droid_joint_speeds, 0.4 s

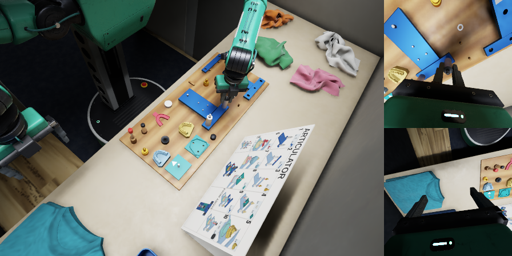R joints 7 107 6 110 111 -96 20, 429 -522 1086, 0 0 -100, 0 100 0, 110. L joints 90 24 -96 92 90 -85 24, 604 57 881, 0 1 -100, 70 72 1, 21. Torso joints 565. Base. Camera 805 -487 1612, -26 42 -87, 77 63 7

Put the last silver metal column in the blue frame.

[-0.01, 0.00, 0.01, 0.00, 0.00, 0.00, 0.00, 0.00, -0.02, 0.00, -0.01, -0.01, -0.02, 0.01, 0.00, 1.00, -0.001, 0.000, 0.000, 0.000]
